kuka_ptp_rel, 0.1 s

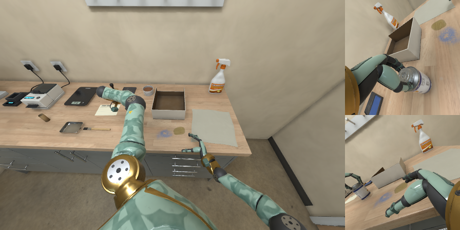R joints 71 -3 58 72 -78 24 62, 352 215 62, -37 89 -26, 93 38 0, 81, tips 13 -10 103, 18 89 104, 3 90 105. L joints 94 47 -82 64 117 -96 -114, 259 559 101, 0 0 -100, -100 5 0, 38, tips 13 -15 104, 18 -65 105, 3 -65 105. Torso joints 775. Camera 108 62 602, 44 48 -76, 73 -68 0

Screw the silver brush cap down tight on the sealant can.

R: PTP_REL {A1 -0.01, A2 -0.01, A3 0.01, A4 0.00, A5 0.04, A6 0.00, A7 -0.05}
L: GRIP(22.5)
